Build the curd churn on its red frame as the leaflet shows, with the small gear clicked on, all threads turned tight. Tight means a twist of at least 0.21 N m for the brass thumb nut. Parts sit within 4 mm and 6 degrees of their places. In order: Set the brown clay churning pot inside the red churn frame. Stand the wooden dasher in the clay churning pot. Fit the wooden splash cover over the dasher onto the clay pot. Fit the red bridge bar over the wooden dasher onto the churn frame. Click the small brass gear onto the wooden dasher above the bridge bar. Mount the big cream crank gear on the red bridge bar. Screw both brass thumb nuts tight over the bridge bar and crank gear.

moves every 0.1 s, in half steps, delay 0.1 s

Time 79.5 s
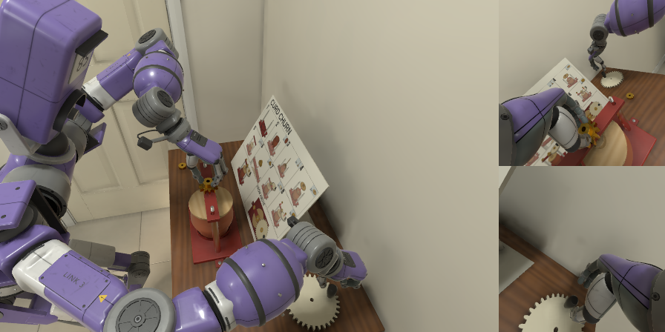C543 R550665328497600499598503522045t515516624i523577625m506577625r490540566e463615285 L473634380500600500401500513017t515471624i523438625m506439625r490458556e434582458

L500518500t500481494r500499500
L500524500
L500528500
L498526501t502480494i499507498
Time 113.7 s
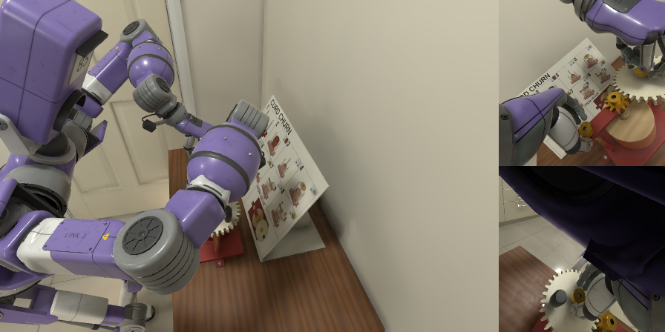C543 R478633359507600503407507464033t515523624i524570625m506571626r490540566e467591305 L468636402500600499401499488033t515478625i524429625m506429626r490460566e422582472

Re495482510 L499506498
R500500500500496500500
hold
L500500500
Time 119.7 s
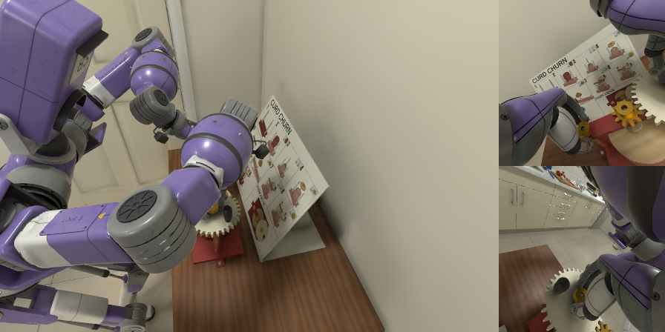C543 R478635359505600504422506438033t515523624i523571625m506571625r490540566e466586309 L469637401500600500409500459033t515478624i524429625m506430625r490460566e429583465

R501500502
Rt500505500i500495500m500495500 L500502500500502500500t500496500i500505500m500505500
R501500502502502499500t500511500i500489500m500489500 L499502498500504500500t500490500i500510500
R501500502502508499500t500508498i500497499m500497499 L500502500500506500500t500490500i500505500m500505500
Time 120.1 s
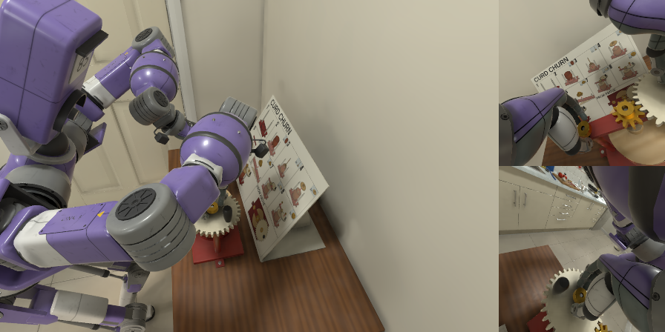C543 R478635359505600504422506438031t515524624i523570625m506570625r490540566e466585309 L468638401500600500409500459031t515477624i524430625m506431625r490460566e429583465

R500500500500514500500t501519494i499492497m500492496r500500498 L500500500500512500500t500496500i500506500m500505500
R500500500500524500500t503531487i498488495m499487493r500500497 L500500500500524500500t500499500i500503500m500501500
R500500500500538500500t504534485i498485495m499484493 L502500499500538500500t501487496i499509497m500506497r500500499
R497500499500560500500i498485495r500500497e493500473 L500502500500560500500t502473490i498514495m500511495r500500497
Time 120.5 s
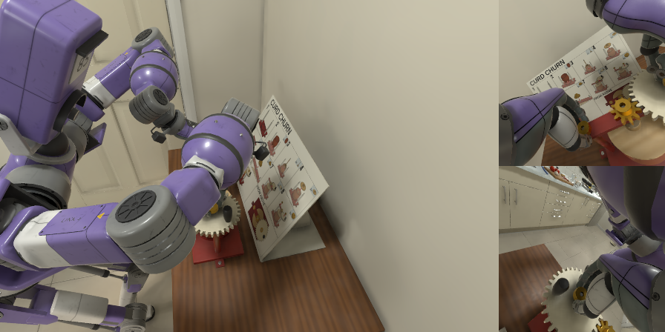C543 R478635359506600504416507446020t515530624i523564624m506565624r490540564e466586308 L469638401500600500405500468022t516473625i524436626m506436626r490460566e428584467

R497500499500588500500t504532486i498484495m500484493r500500497e486494458 L500502500498588501500t503463483i497518492m499515492
R498500501500606500500i498485495 L500500500498606501500t503464484i497518493m499515493r500500497
R498500501500608500500r500500497e481514431 L500500500500608500500i497519493m499516493r500500497e452544550
R498500501502604499500e481532424 L502500499500604500500
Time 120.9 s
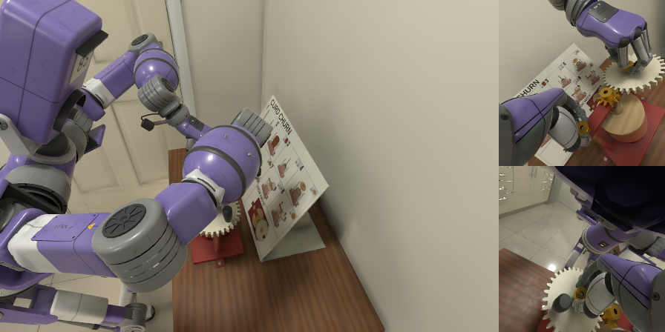C543 R478635359507600499400507502019t515530624i524563624m507564624r490540561e464586300 L468638401499600500404499526018t516470624i524437625m505437624r490460563e419593479

R498500501502602499500 L502500499498604501500i496519493r500500497
R500500500502602499500t505533485m499485494r500501498e466524425 L502500499498602501500t503467486i496518494m501514494e520558502
R501500502502610499500 L502500499498608501500t503469487i496517494m501513495r500499497
R501500502502614499500e452512427 L504500499498614501500t503470488i497516494m500512495
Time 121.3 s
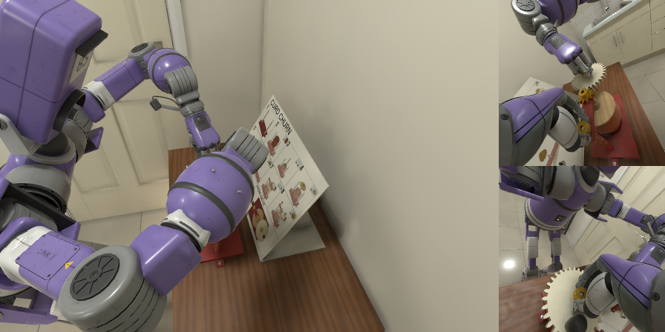C543 R478635359505600494436508577019t515530624i524563624m507564624r490541558e456592281 L469638401500600501456499590018t515470624i525437626m506437625r490460559e419605482

R501500502502616499500r500501499 L501500497498618501500t503472489i496515494r500499498
R501500502502612499500 L501500497499614503500t502475491i497514495m500510496r500499498
R501500502502608499500 L501500497501610502500e569506430
R501500502500600500500e477488482 L501500497501602502500t501475491r500499499e560492427
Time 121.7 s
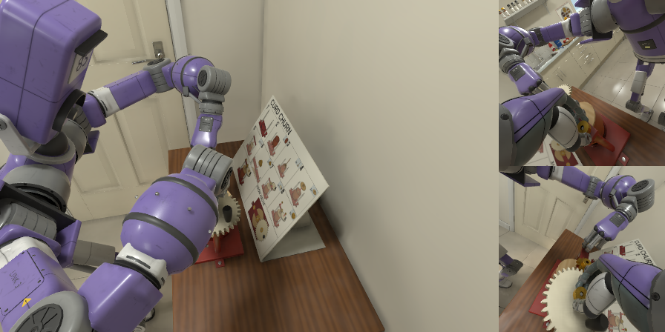C543 R478635359499600492514508599019t515530624i524563624m507564624r490542556e447590271 L469638401500600500537500593018t517471624i524437626m506437625r490458556e433609470

R501500502500600500500e500510494 L499500498501602502500
R503500501500602500500e523522513 L499500498503602501500e550480424
R503500501500608500500e536510532 L499500498502608499500t501473490i497515495m499511495e538446424
R503500501500610500500 L499500498502612499500t501472489i496516494e522412427
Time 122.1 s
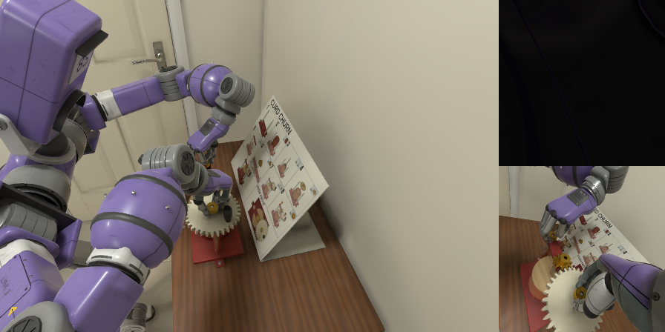C543 R477635359494600495578508563019t515530624i524563624m507564624r490542556e450592273 L469638401500600499591500542018t516471624i525437626m507437625r490457556e443604455

R503500501499604498500e545478565 L499500498503606501500m499512495e509400427
R503500501499566498500 L499498498503564501500t501471489e501432453
Lt501470488i497517494m500512495
L499498498502504499500t501469487i498518493m500513494
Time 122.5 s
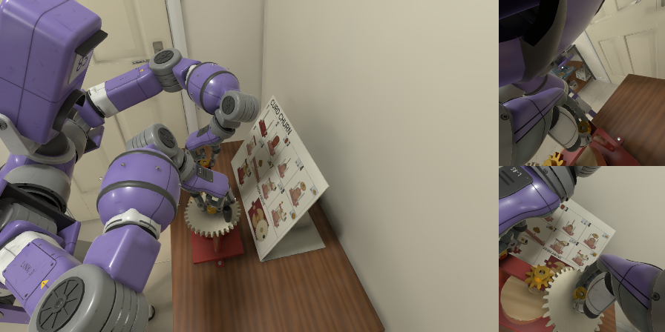C543 R477635359493600500599507510019t515530624i524563624m507565625r490542556e455589281 L469638401500600499599500485018t516471624i523437626m506437625r490457556e444591446

R502500499498500501500
Rt504524491i498490497m499489496r500501500 Lt501478492i498513496m500509496
R503500501498496501500t501507498i499497499m500497499r500501500 L499498498500496500500t500493498i498503499m500503499
R503498501498486501500t500499500i500501500m500501500r500499500 L499498498500486500500t501501500i499499500m500499500
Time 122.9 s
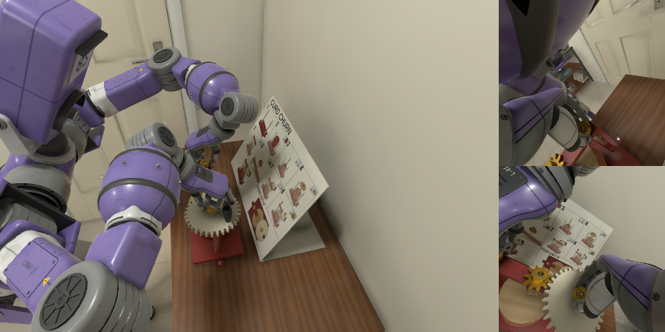C543 R477635359493600500599507508019t515530624i524563624m507565625r490542556e456589281 L469638401500600500599500483018t516471624i525437626m506437625r490457556e444590446

R503494501498464501500t500499500i500501500r500499500 L499494498500462500500t501501500i499498500
R500488500498438501500t500499500i500502500m500502500 L500488500500436500500t500501500i499498500m500498500e483490531
R498486501499410503500t500499500i500503500m500502500 L501484502500410500500t500502500i499498500m500498500e471484550
R498486501501392502500t500495499i500505500m500505500r500500502 L500484500500394500500t500505500i499494500m500494500r500501502e458490569
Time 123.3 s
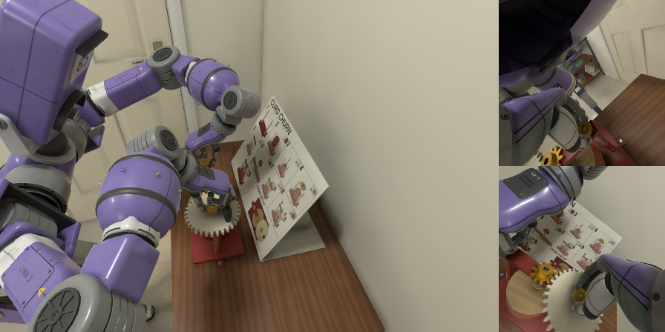C543 R478634360494600497594507533024t515526624i524565625m507566625r490542556e454592277 L469637401500600500600500510024t516473624i524434626m506435625r490457556e442590450

R500490500500384500500t500496500i500505500r500499505 L500490500500386500500t500505500i500495500r500501505e452512584
R499496498500386500500i500503500m500502500r500499505 L501496502500386500500t499503500r500503506e447526588
R500500500501388502500i500501501r500499506 L501500504498388501500i501500499r500502506
R500500500501386502500r500499505 L501500502498386501500t499499500r500501505e424490574
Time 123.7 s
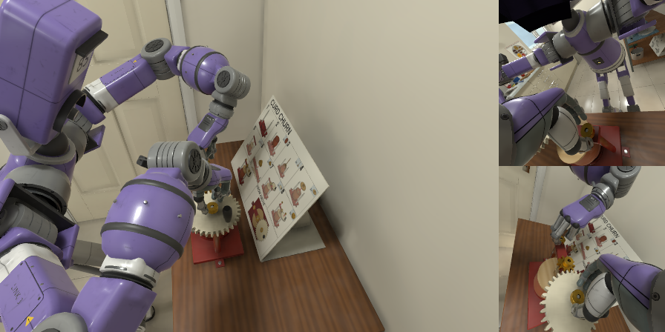C543 R477632359498600492531508595033t515522624i524570625m507571625r490541561e452600272 L469635401500600501553499584034t516478624i523428626m506429625r490460561e429591470

R499500498501384502500 L499500503500384500500r500500504e421484565
R499500498501384502500r500500502 L499500503499384498500
R500500500500390500500 L498500501497392499500
R500500500500400500500 L498498501497400499500
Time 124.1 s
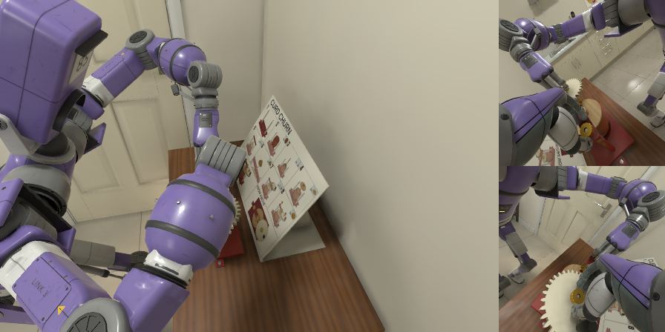C543 R478632359503600494459507591033t515522624i524570626m507570625r490540565e458603279 L469635401500600501482499598033t515477624i524429625m506429625r490460566e417588479

R499502498498408501500e539498565 L497500499499408498500
R499502498498416501500 L497500499499416498500e477456489
R499500498497416499500 L498500501500418500500e501484489
R502504499497412499500e517472557 L501504502500414500500e527506487
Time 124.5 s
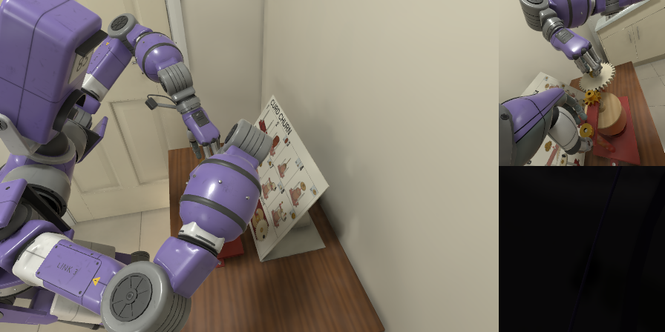C543 R477632359506600498411506545032t515523624i524570626m507570625r490540566e466604292 L468635401500600500424500565033t515477624i524429625m506429625r490460566e409578479

R502506499497404499500e508442554 L502506499502404499500e555516475
R502508499497400499500e501428552 L500508500502398499500e579526459
R502514499498392501500e492422551 L499514498502390499500e591520438
R502514499500404500500e489434542 L499516498501404497500
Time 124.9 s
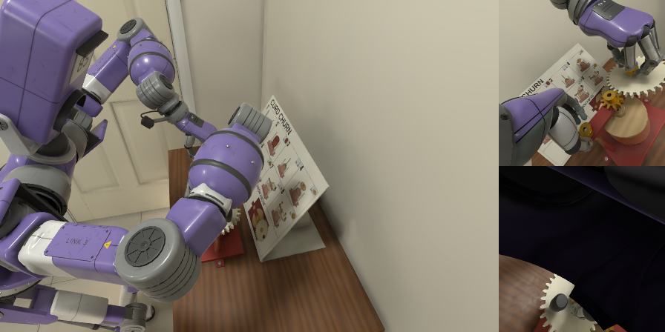C543 R478633359507600502403507477033t515522624i524570626m507570625r490540566e468595304 L468636401499600500400499502033t515477624i524429625m506429625r490460566e419581474

R499508498500444500500e491460522 L499510498501444497500
L500502500502482499500
hold
hold
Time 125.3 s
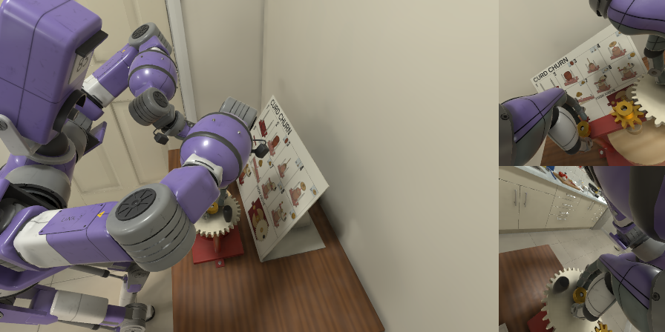C543 R478635359505600504422507438033t515522624i524570626m507570625r490540566e466585309 L469638401500600499409500459033t515477624i524429625m506429625r490460566e428580464

R500502500500502500500t500504500i500495500m500496500 L498500501501502502500t500495500i500503500m500504500
R500500500500504500500t500510500i500494500m500491500 L498500501501504502500t500490500i500509500m500510500
R500500500500510500500t500510500i500494500m500491500 L500500500500510500500t500496499i499501500m500502499
R500500500500518500500t500504500i500494500m500496500 L500500500500518500500t501486496i499506499m500506498r500499498
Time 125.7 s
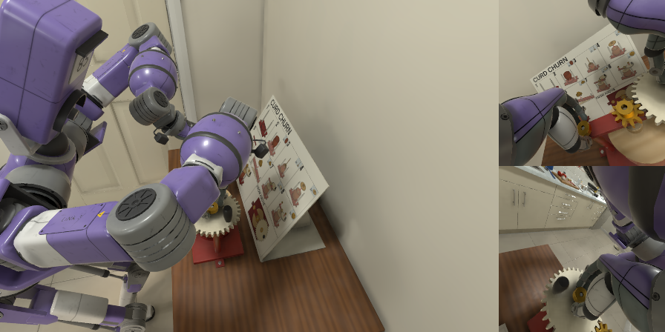C543 R478635359505600504421507439025t515526624i524567626m507567625r490540566e466586309 L468638401500600500408500460025t515473625i524433625m506433625r490460566e428580465

R500502500500534500500t501506498i499496499m499497498 L500500500500532500500t503473490i498511496m500510495r500500497
R500502500500550500500t502520493i498490496m499491495r500500498 L503500501500550500500t504466485i498516494m499515493r500500497
R501502502500576500500t504531487i498486494m499486493r500500497e490500465 L503500501498578501500t503468486i498515495r500500497
R499500503500600500500t503525491i499489496m500489496e483494449 L502500499498602501500t503467486i498516495m499515494r500500497
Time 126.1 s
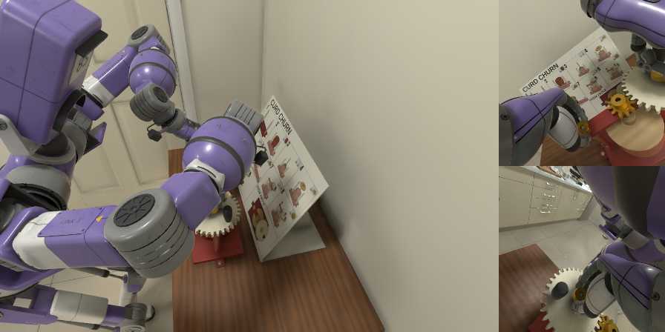C543 R478635359507600502406507466020t515529624i523563625m506564624r490540565e465586304 L468638401499600500401499490018t516470624i524435624m505436624r490460563e422586474

R499500503500606500500t504526490i498487496m500488496r500500497 L502500499499606498500r500500497
R498500501502602499500t503525491i497488496r500500497e480522429 L502500499497602499500r500499497
R500500500502598499500t504528489i497486496m499487495e479534427 L502500499498600501500t503467485r500499497
R500500500502598499500t503526490i498487496m499489495r500500497 L504500499498600501500
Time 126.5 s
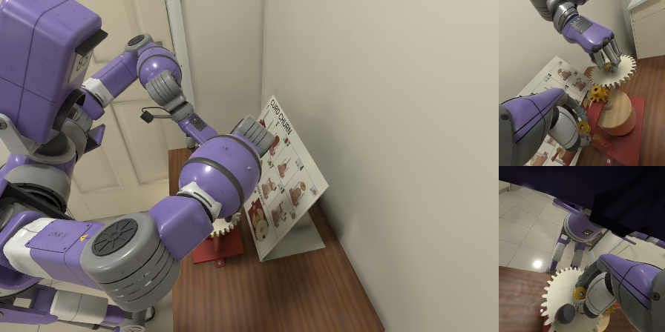C543 R478635359507600497405508531019t515529624i524563625m507563625r490540561e462587294 L468638401499600501415499553018t515470624i524436625m505437624r490459559e415594482

R500500500500598500500t503529488i498486495m499487494e467518433 L504500499497598499500m501514494r500499498e532568494
R501500502500608500500t504531487i497485495m499486494r500501497 L501500497498608501500
R501500502502612499500t504530488i497486495m499487494 L501500497498614501500
R500500500502616499500t505533486i497485495m500486494 L501500496498618501500r500499499
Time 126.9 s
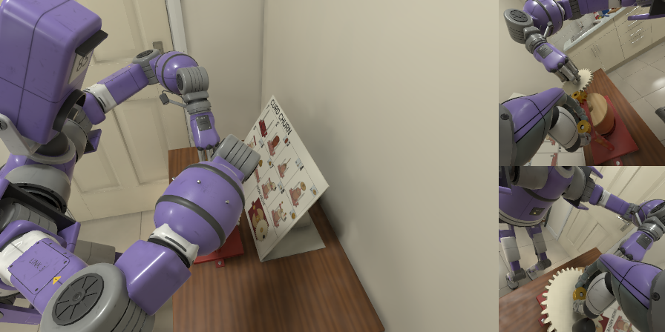C543 R478635359504600493452508587019t515529624i524563625m506563624r490541558e455592280 L469638402500600501474499596018t515469624i524436625m506437624r490458557e420606482

R501500502502614499500t504535485i498483494m500485494r500501499 L501500496500614500500
R501500502502606499500m500485493 L499500496501608502500e570502426
R500502500500600500500t505535484r499501499e488500489 L499500496501602502500e557488426
R500502500500602500500t505534485i497485494e513522502 L499500496503604501500e555480424
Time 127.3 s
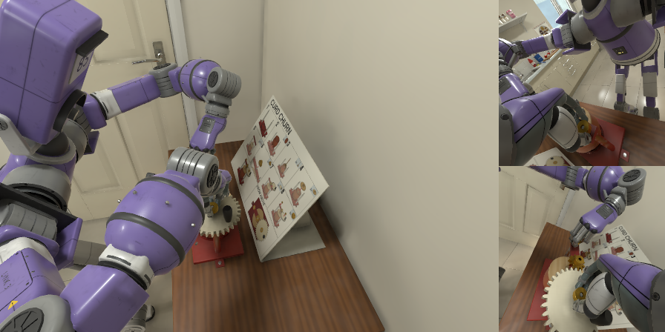C543 R477635359498600493538507592018t514529624i525562625m506563625r490542556e446589270 L469638401500600499560501580018t516470624i524436625m506437624r490457556e437609465

R500500500500604500500e532526521 L497500497502606499500e546456425
R503500501500608500500t507532487i497486495r500501500 L497500497502608499500e529430429
R503502501500614500500e545476563 L497500499502612499500e519406424
R500500500499592498500e544486561 L497498499503592501500e505414435
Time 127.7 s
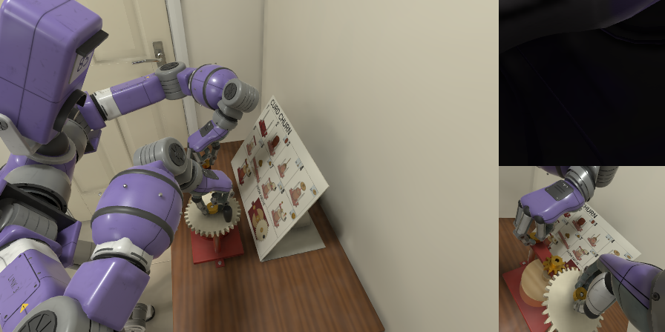C543 R478635360493600497587507548018t513529624i525562625m507564625r489543556e451591274 L469638401500600499597500525018t516470624i524436625m506437624r490457556e443601454

R502500499499550498500i497487495m499485494 L498498501503548501500
R501500502498514501500t508531487
R501500502
Rt507530488m499486494
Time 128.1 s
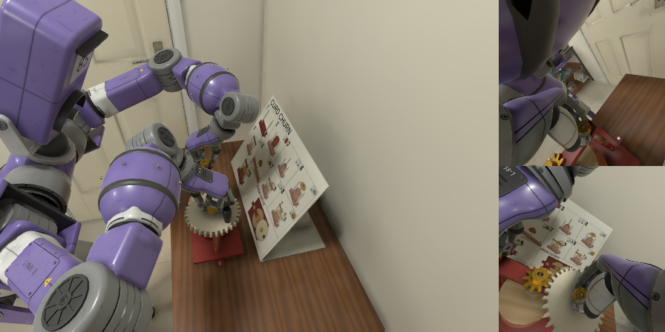C543 R478635359494600500599506508019t514529624i524562625m506564625r489543556e456589282 L469638401500600499599500483018t516470624i524436625m506437624r490457556e444591446

R501500502498498501500t503516495i498493498m500493497 L498500501502498499500t501482494i498508497m500507497
R501500502498494501500t499500500i500499500m501500500 L498500501502494499500t500501500i500501500m500501500
R501498502499478503500t499499500i500501500m501501500 L498496501502478499500i500499500m500499500e494494508
R499492503499454503500t500499500i501501500m500502500 L498492501500454500500t500501500i500498500m500499500
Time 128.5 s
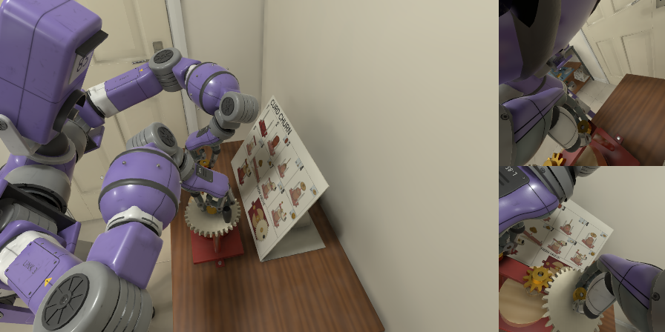C543 R478635359494600499599506510020t514528624i524563625m506564625r489543556e456589281 L469638401500600499599500485020t515471624i524435625m506436625r490457556e444591446

R498488501499426503500t500499500i500502500m500502500 L500486500500426500500t500501500i500498500m500498500e479490539
R498486501500402500500t500498500i500503500m500502500 L500484500500402500500t501501500i500497500m500497500e468486555
R499488498500390500500t500494500i500506500m500506500r500498504 L500486500500390500500t500505500i500495500m500495500r500501504e455496574
R499492498500386500500t501496500i500505500m500504500r500497506 L501494502500386500500i500497500r500503506e449518587
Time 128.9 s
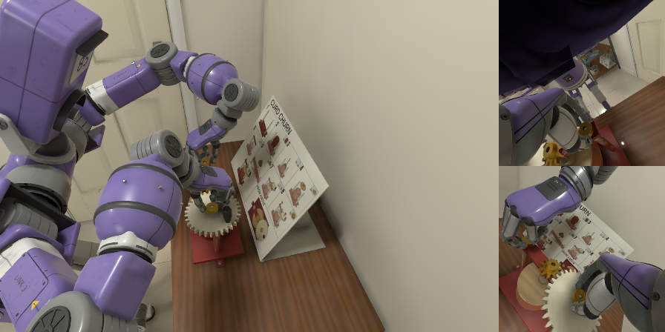C543 R477633360494600496582507557025t514526624i524565625m506567625r489543556e452595273 L469636401501600500594499535025t515474624i524433625m506433625r490457556e440589454

R500498500501384502500t501498500r501497507 L501498504498384501500t500503500r500503507
R500500500501384502500r500499505 L501500502498384501500r500501506
R499500498501384502500i499501500r500500504 L499500503498384501500i499500500r500500504
R499500498500386500500e542514549 L498500501500386500500e419470555
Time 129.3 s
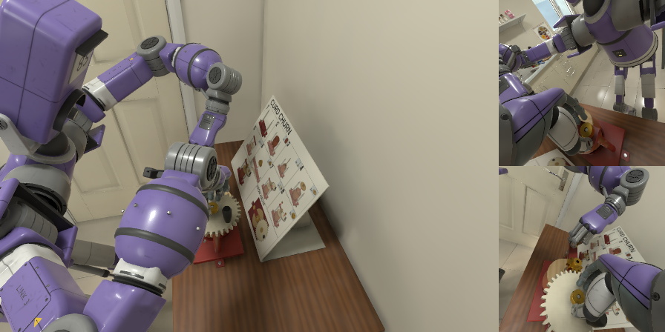C543 R477632359500600493501507600033t515522624i524570625m506571625r490540564e454603274 L469635401500600501526499597033t515477624i524430625m506429625r490460564e423590475

R499502498500388500500 L498500501499388498500r500500501
R499504498498398501500 L498502501497400499500r500500501e434444516
R499508498498412501500 L498504501497414499500
R500508500498418501500e533502559 L500506500500418500500e463440485
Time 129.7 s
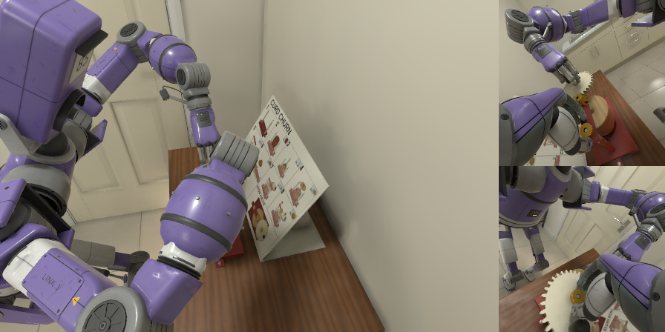C543 R477632359505600496432507573033t515523624i523571625m506571625r490540566e463605286 L469635401499600500451500587033t515477624i523429625m506429625r490460566e410578479

R502512499498422501500e527500556 L499510498500422500500e482460485
R504514499498422501500e526502557 L500512500502422499500e502482487
R504514499497426499500e519490549 L500512500501426497500e520500489
R501510497497454499500e508484529 L502508499499452498500e519506494
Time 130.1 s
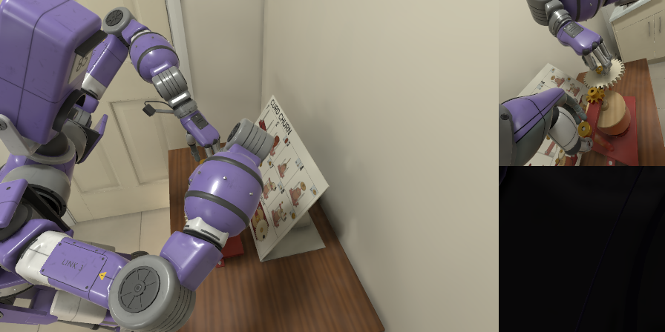C543 R478635359506600499403506523033t515523624i523571625m506571625r490540566e468604297 L468637401499600500412499547033t515477624i523429625m506429625r490460566e409574476

R499502498498482501500
R500502500
Ri501500500 L500498500500500500500
Rt500502500i501498500m500498500 Lt500498500i500501500m500502500
